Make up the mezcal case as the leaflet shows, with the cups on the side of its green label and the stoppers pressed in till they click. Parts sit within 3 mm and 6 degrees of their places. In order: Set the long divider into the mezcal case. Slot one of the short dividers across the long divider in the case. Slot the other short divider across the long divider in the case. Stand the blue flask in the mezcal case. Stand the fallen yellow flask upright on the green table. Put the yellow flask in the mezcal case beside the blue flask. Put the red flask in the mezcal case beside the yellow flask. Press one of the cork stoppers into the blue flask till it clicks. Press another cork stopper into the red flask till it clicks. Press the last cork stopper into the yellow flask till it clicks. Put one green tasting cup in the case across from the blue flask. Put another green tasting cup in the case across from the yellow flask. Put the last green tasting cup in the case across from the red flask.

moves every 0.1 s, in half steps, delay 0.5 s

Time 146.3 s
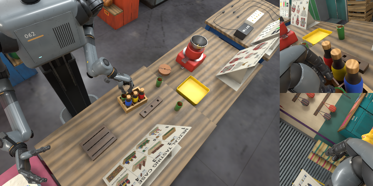C559 R418690277599486504504499400096t517487622i529606623m506607625r482607621e338680378 L497718382516592465406504467011t517467624i525440625m506439625r487459565e431672473

L603488504500494500500e559534470
L603490493500492500500e568538460
L603494482501492502500e576538452
L602496474501494502500e580532446
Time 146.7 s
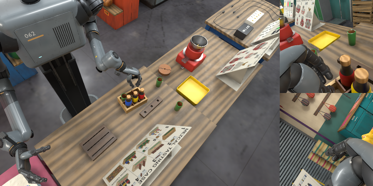C559 R418690277599486504504499400096t517487622i529606623m506607625r482607621e338680378 L512714393517592465407503464011t516467623i525440625m506439624r487460567e434670478

L599496468500494500500e580526442
L598498465500492500500e579520440
L596500461500492500500e580514435
L596502459500494500500e576506437
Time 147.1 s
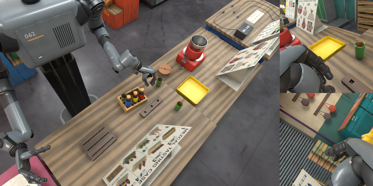C559 R418690277599486504504499400096t517487622i529606623m506607625r482607621e338680378 L534712393518592466409502459011t516467623i525440625m506439624r487460567e447676473

L594506460498494501500e573500436
L588508462498494501500e566494439
L572508471500494500500e551490451
L551506482e537490468
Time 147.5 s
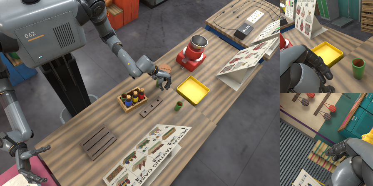C559 R418690277599486504504499400096t517487622i529606623m506607625r482607621e338680378 L556711386518592467411501454011t516467623i525440625m506439624r487460567e464682461

L527504491
hold
hold
hold
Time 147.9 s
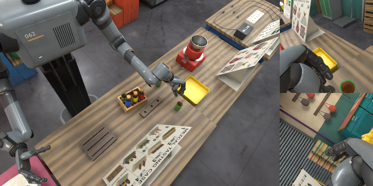C559 R418690277599486504504499400096t517487622i529606623m506607625r482607621e338680378 L576713378518592467413499450011t516467623i525440625m506439624r487460567e480682447

hold
hold
hold
L499500498
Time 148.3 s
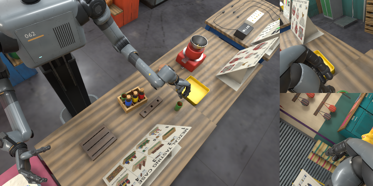C559 R418690277599486504504499400096t517487622i529606623m506607625r482607621e338680378 L582713376519593467414500449011t516467623i525440625m506439624r487460567e486681442

hold
hold
hold
L501524493
L503546486
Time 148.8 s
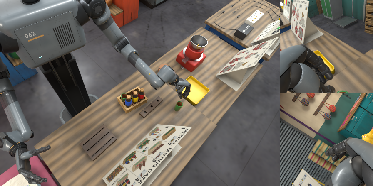C559 R418690277599486504504499400096t517487622i529606623m506607625r482607621e338680378 L581713376519592467414500449011t516467623i525440625m506439624r487460567e485681442

L505554485
L506550487
L503542492
L502530495
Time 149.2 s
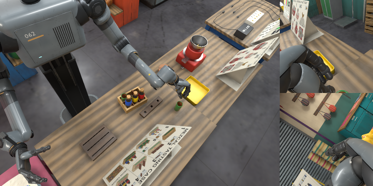C559 R418690277599486504504499400096t517487622i529606623m506607625r482607621e338680378 L582714376519592467414500449011t516467623i525440625m506439624r487460567e486681442

L501516497
hold
hold
hold
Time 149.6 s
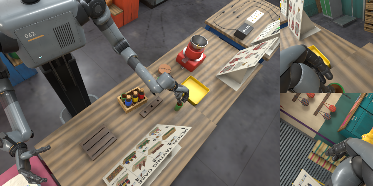C559 R418690277599486504504499400096t517487622i529606623m506607625r482607621e338680378 L583725373519593467414500449011t516467623i525440625m506439624r487460567e485682439

hold
hold
L501498502
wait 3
Lt500495500i500505500m500505500
hold
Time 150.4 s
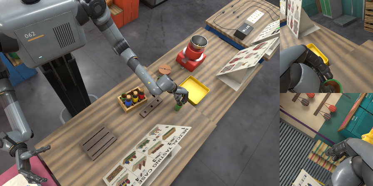C559 R418690277599486504504499400096t517487622i529606623m506607625r482607621e338680378 L583728372519592467414500449011t516467623i525440625m506439624r487460567e485682438

Li500505500m500505500
Lt500496500i500505500m500505500
Lt500496500i500505500m500505500
Lt500496500i500501500
Lt501495498i500503498m500502498r500500499
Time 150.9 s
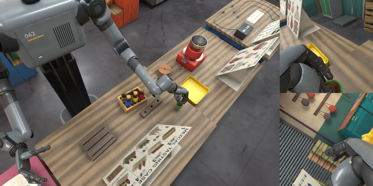C559 R418690277599486504504499400096t517487622i529606623m506607625r482607621e338680378 L583728373519592467414500449007t516465624i525442625m506441625r487460567e485682438

Lt502488495i500506497m500504497r500500497
Lt502483493i499510496m500507496
Li499509497r500500497
L500490500r500500497
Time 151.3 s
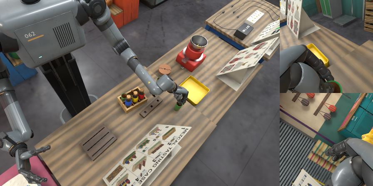C559 R418690277599486504504499400096t517487622i529606623m506607625r482607621e338680378 L583728373519592467414500449000t516462624i524446625m506447625r487460567e485682438

L498476501r500500497
L488468507r500500497
L472468516500502500500e485504532
L453466528500504500500r500499497e470506549
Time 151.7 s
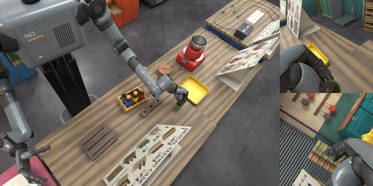C559 R418690277599486504504499400096t517487622i529606623m506607625r482607621e338680378 L583728373519592467414500449000t516460623i524447624m506448624r487460564e485682438

L435464542500506500500t503483493i499510496m500507496e453506560
L423462549500506500500r500499498e441504567
L415464552500506500500r500499499e435500569
L413468551500508500500r500499499e433494568
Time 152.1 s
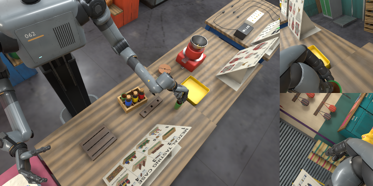C559 R419690277599486504504499400096t517487622i529606623m506607625r482607621e338680378 L581723373519592467414500449000t516460623i524447625m506448624r487460560e485682439

L413472551500508500500e428486568
L412476549501506502500e427480564
L408480546501506502500e424474563
L404484541500506500500e421468560
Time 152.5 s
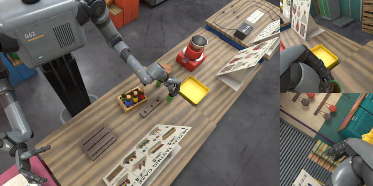C559 R418690277599486504504499400096t517487622i529606623m506607625r482607621e338680378 L566715382518592466412501453000t516460623i524447625m506448624r487459558e475683451

L401486534498506501500
L401490521499508503500
L399496506501508502500
L403500485500506500500e444470523
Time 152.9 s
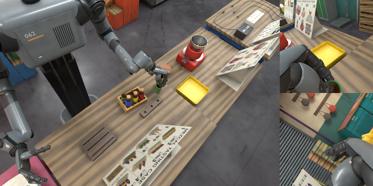C559 R418690277599486504504499400096t517487622i529606623m506607625r482607621e338680378 L547709393517592466409501458000t516460623i524447625m506448624r487458557e460680466

L415506461500506500500e467488503
L436510448e485508484
L460510449499504503500
L479506463499504503500
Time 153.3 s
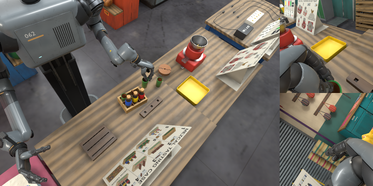C559 R418690277599486504504499400096t517487622i529606623m506607625r482607621e338680378 L525707399514592464407500463000t516460623i524447625m506448624r487458557e442673477

hold
hold
hold
L500500500
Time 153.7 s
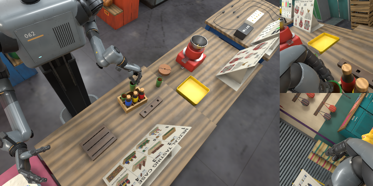C559 R418690277599486504504499400096t517487622i529606623m506607625r482607621e338680378 L509708391514592464406501466000t516460623i524447625m506448624r487458557e434670478

L499502498
L500512496499500498500
L502524495
L501530497
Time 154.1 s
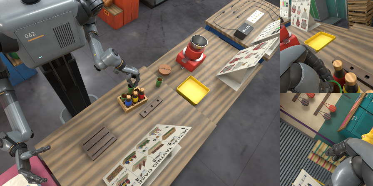C559 R418690277599486504504499400096t517487622i529606623m506607625r482607621e338680378 L507709387512592464405500468000t516460623i524447625m506448624r487458557e434672476

L501532497
L500540500
L500544500
L500542500e505500502
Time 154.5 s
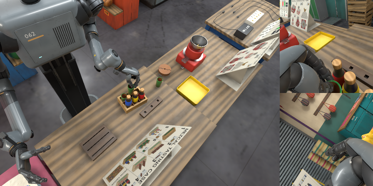C559 R418690277599486504504499400096t517487622i529606623m506607625r482607621e338680378 L507711387513592464405501468000t516460623i524447625m506448624r487458557e434672476

L500536500e507502501
L500528500
L500518500
L500508500
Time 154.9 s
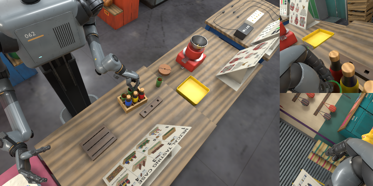C559 R418690277599486504504499400096t517487622i529606623m506607625r482607621e338680378 L507719387513592464405501468000t516460623i524447625m506448624r487458557e434672475

hold
hold
L499498503
L500498504
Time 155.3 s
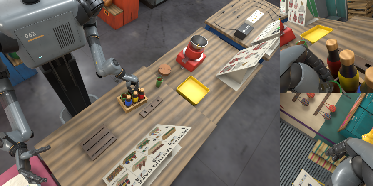C559 R418690277599486504504499400096t517487622i529606623m506607625r482607621e338680378 L507726386513592463405501468000t516460623i524447625m506448624r487458557e435672475

hold
L501500502i499511495m500506497r500499499
hold
hold
hold
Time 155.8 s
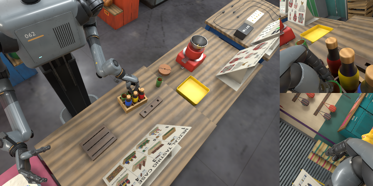C559 R418690277599486504504499400096t517487622i529606623m506607625r482607621e338680378 L507726387513592463405501468000t516460623i524447625m506448624r487458557e435672475

L500502500t502491497i500505498m500503499
Lt500501500i500501500m500501500
L500502500i500499500m500499500
Lt500501500i500499500m500498500
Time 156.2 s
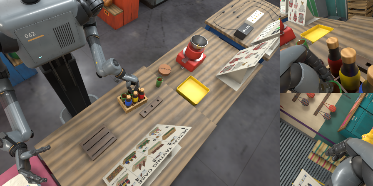C559 R418690277599486504504499400096t517487622i529606623m506607625r482607621e338680378 L507726387513592463405501468000t516460623i524447624m506448624r486457556e434672475

Lt500501500i500498500m500497500
Lt500502500i500497500m500497500
Lt500504500i500496500m500495500
Lt500503500
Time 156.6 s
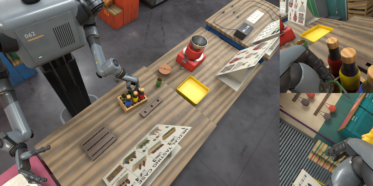C559 R418690277599486504504499400096t517487622i529606623m506607625r482607621e338680378 L507726387513592463405501468000t516461623i524446625m506447624r486457556e435672475

Lt500501500i500499500m500496500
Li500499500r500501503
L500496500t500501500i500498500m500498501r500501505
L501478502t500502500r500501505
L500462504r500501505
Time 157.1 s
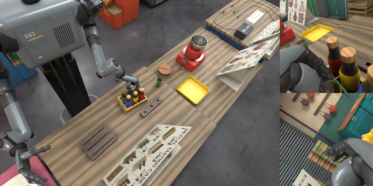C559 R418690277599486504504499400096t517487622i529606623m506607625r482607621e338680378 L507727387513592463405501468004t516464623i524443625m506444624r486457556e435672475

L500458504i500499500r500501505
L503466507500498500500r500501505
L517478521500494500500e501494508
L532486537500488500500e504494509
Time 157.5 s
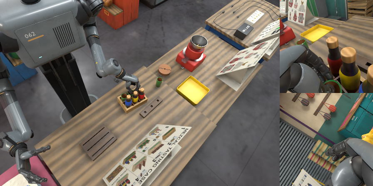C559 R418690277599486504504499400096t517487622i529606623m506607625r482607621e338680378 L507727387513592463405501468008t516465623i525441625m506440624r487458559e434672475

L552490548502482499500e506498504
L566490557502478499500e509506496
L575492558501476502500e516512491
L581494556501476502500e524518486
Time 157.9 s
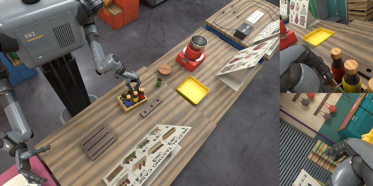C559 R418690277599486504504499400096t517487622i529606623m506607625r482607621e338680378 L508719388513592464406501467011t516467623i525439625m506439625r487459565e433671476

L585494554503476501500e531520481
L585494554503474501500e537524479
L580494549500474500500e541522479
L575494547502476499500e544520480
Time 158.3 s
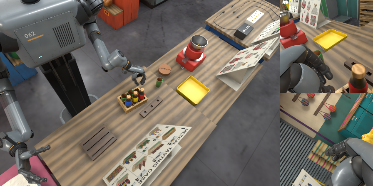C559 R418690277599486504504499400096t517487622i529606623m506607625r482607621e338680378 L518716398518592466410501456011t516467623i525439625m506439625r487459566e435671477

L560494541502482499500
L542496528500488500500
L521496515
L507496506502498499500
